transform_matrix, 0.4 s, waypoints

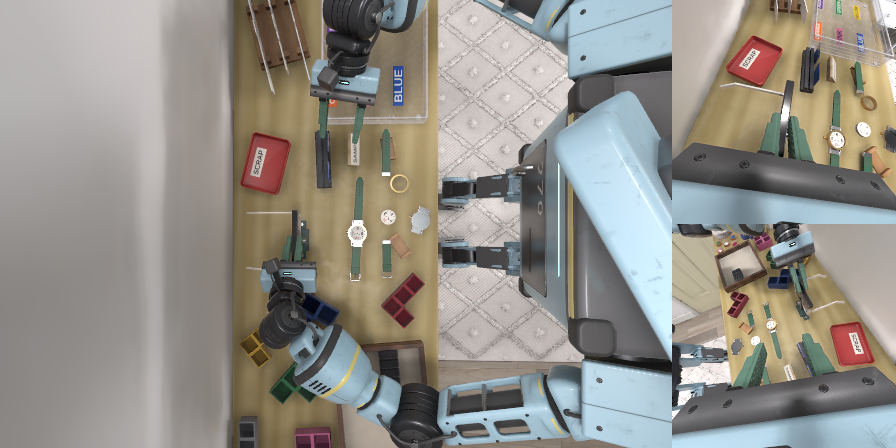R 451 -160 1092, 12 72 -68, 99 -17 0, 51. L 557 50 951, 0 -71 -70, -100 0 -1, 12. Base. Camera 428 15 1810, 4 -1 -100, -100 0 -4
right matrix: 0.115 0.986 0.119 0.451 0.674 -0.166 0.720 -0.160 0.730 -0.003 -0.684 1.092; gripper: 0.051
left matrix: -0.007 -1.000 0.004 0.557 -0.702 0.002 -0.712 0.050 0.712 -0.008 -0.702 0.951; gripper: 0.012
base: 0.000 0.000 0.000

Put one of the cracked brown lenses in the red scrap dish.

right matrix: 0.111 0.987 0.112 0.454 0.675 -0.158 0.721 -0.155 0.730 -0.004 -0.684 1.086
left matrix: 0.019 -1.000 0.016 0.553 -0.704 -0.024 -0.710 0.087 0.710 0.002 -0.704 0.977; gripper: 0.000
